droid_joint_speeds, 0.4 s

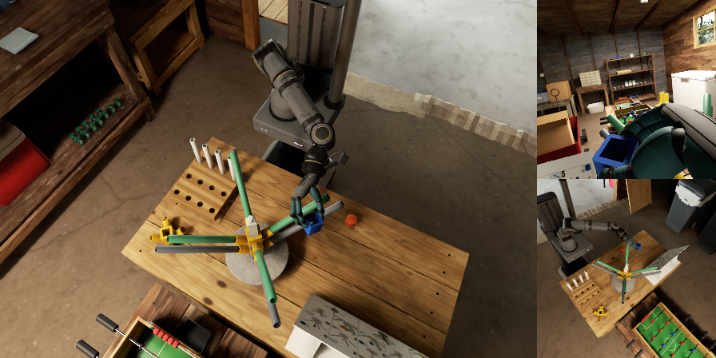R joints 5 31 62 85 80 -47 -34, 581 341 1121, 55 64 -54, 81 -56 17, 34, tips 15 16 105, 18 63 106, 3 63 107. Torso joints 478. Base. Camera 921 433 1918, -42 -27 -87, -49 87 -3

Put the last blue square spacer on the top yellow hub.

[0.60, -0.09, 0.15, 0.03, 0.52, 0.15, -0.38, 0.76, 0.000, 0.000, 0.000, 0.000, 0.000, 0.000, 0.000, 0.000, 0.000, 0.000, 0.000, 0.000, 0.000]
